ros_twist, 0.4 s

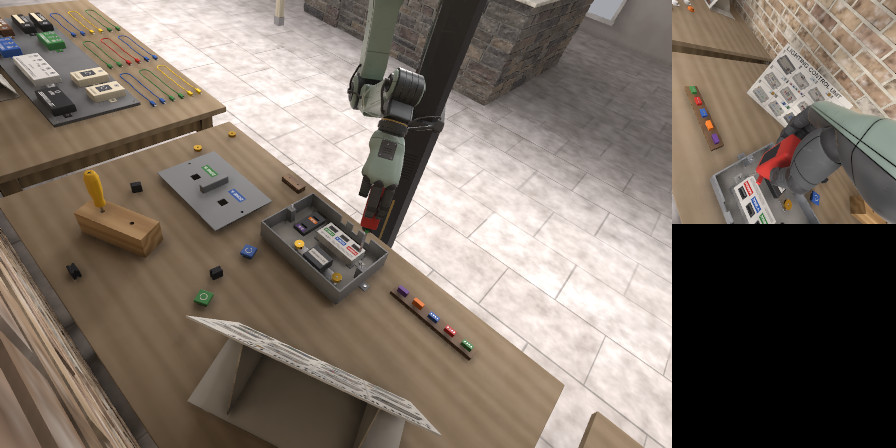R -53 461 241, 1 -1 -100, 0 100 -1, 36, tips 19 28 148, 30 83 150, 7 83 150, -14 51 67. Base. Camera -19 1152 835, 5 -70 -71, -96 -24 17

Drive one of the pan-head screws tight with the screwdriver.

twist: {linear: {x: -0.018, y: -0.005, z: -0.069}, angular: {x: 0.00, y: 0.00, z: 0.01}}
gripper: {position: 0.021}
thumb: {thumb_x: 0.000, thumb_y: 0.000, thumb_z: 0.000}
index: {index_x: 0.000, index_y: 0.000, index_z: 0.000}
middle: {middle_x: 0.000, middle_y: 0.000, middle_z: 0.000}
ring: {ring_x: 0.000, ring_y: 0.000, ring_z: 0.000}
cmd_vel: {linear: {x: 0.000, y: 0.000}, angular: {z: 0.000}}
